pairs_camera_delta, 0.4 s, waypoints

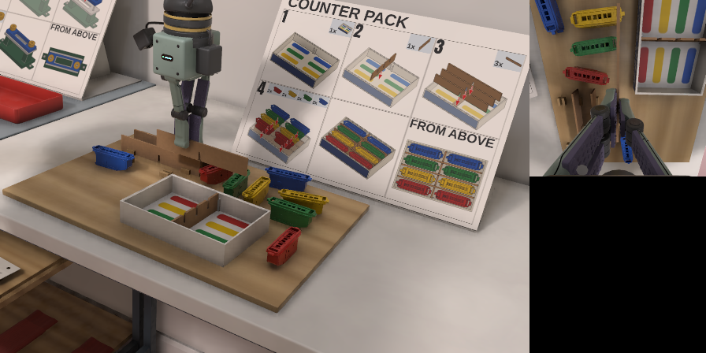R -114 -60 843, -8 90 44, -50 34 -79, 2. Camera 1236, 10 -90 -43

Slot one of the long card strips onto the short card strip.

position x=+19 y=+45 z=-60 rotation rx=-1.4 ry=+0.9 rz=-0.6 grip=-2
